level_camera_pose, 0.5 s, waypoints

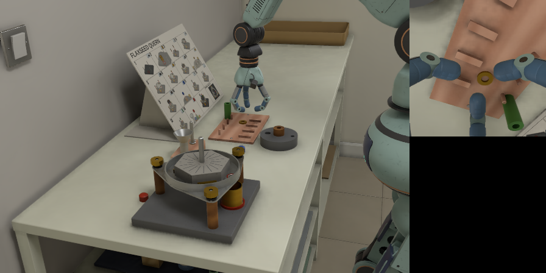R 117 575 1464, -1 100 -2, -91 0 42, 37, tips 0 -27 133, 22 13 132, -22 13 133. Base. Camera 647, -2 41 91, 100 5 0
R529644616499600498409500542037t500500500i500500500m500500500 B500500500

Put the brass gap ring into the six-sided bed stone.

R525653627500600500407500536037t500501500i501500500
